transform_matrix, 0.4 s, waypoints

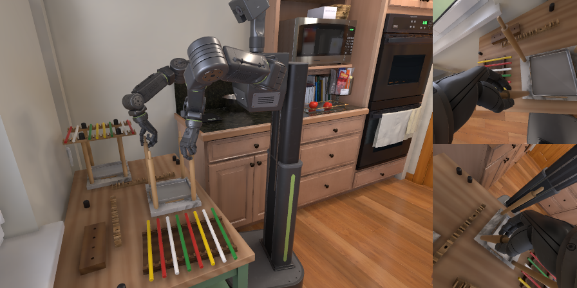R 558 -10 236, 34 7 -94, -92 -20 -34, 16, tips 13 24 105, 20 52 105, 5 53 105, -8 34 51, -18 33 46. L 366 159 236, -24 -24 -94, -66 -67 34, 15, tips 13 -25 104, 21 -53 106, 5 -53 105, -8 -34 51, -17 -33 46. Base. Camera 416 1066 614, -16 -92 -35, -98 17 -2
right matrix: 0.214 -0.918 0.335 0.558 -0.977 -0.202 0.071 -0.010 0.003 -0.343 -0.939 0.236; gripper: 0.016; thumb: 0.013 0.024 0.105; index: 0.020 0.052 0.105; middle: 0.005 0.053 0.105; ring: -0.008 0.034 0.051; little: -0.018 0.033 0.046
left matrix: 0.712 -0.659 -0.242 0.366 -0.702 -0.670 -0.242 0.159 -0.003 0.342 -0.940 0.236; gripper: 0.015; thumb: 0.013 -0.025 0.104; index: 0.021 -0.053 0.106; middle: 0.005 -0.053 0.105; ring: -0.008 -0.034 0.051; little: -0.017 -0.033 0.046
base: 0.000 0.000 0.000

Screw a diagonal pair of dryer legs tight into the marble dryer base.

right matrix: -0.726 -0.647 0.234 0.558 -0.688 0.680 -0.254 -0.008 0.005 -0.345 -0.939 0.235; gripper: 0.001; thumb: 0.014 0.040 0.100; index: 0.019 0.046 0.103; middle: 0.004 0.045 0.102; ring: -0.009 0.035 0.047; little: -0.018 0.034 0.043
left matrix: -0.183 -0.924 -0.335 0.366 -0.983 0.170 0.068 0.157 -0.006 0.342 -0.940 0.236; gripper: 0.001; thumb: 0.014 -0.039 0.100; index: 0.019 -0.045 0.104; middle: 0.005 -0.046 0.102; ring: -0.009 -0.034 0.048; little: -0.017 -0.034 0.044
